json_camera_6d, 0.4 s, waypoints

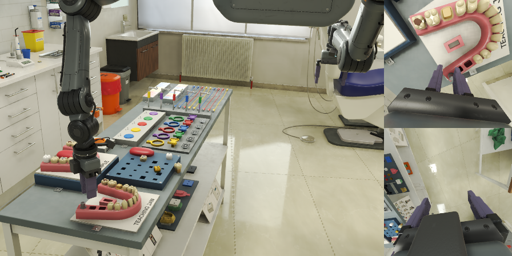R 566 -193 1582, -3 93 37, 97 11 -22, 94. L -314 193 1177, -2 93 37, 61 31 -73, 28. Base. Camera 690, 3 -93 -37
{"right": {"position": [0.566, -0.193, 1.582], "rotation": [0.242, -0.349, 0.905, 0.970, 0.113, -0.216], "gripper": 0.094}, "left": {"position": [-0.314, 0.193, 1.177], "rotation": [0.792, -0.206, 0.574, 0.610, 0.306, -0.731], "gripper": 0.028}, "base": [0.000, 0.000, 0.000]}

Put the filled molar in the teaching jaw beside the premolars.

{"right": {"position": [0.566, -0.193, 1.582], "rotation": [0.242, -0.349, 0.905, 0.970, 0.113, -0.216], "gripper": 0.094}, "left": {"position": [-0.278, 0.157, 1.260], "rotation": [0.659, -0.261, 0.706, 0.752, 0.263, -0.604], "gripper": 0.037}, "base": [0.000, 0.000, 0.000]}
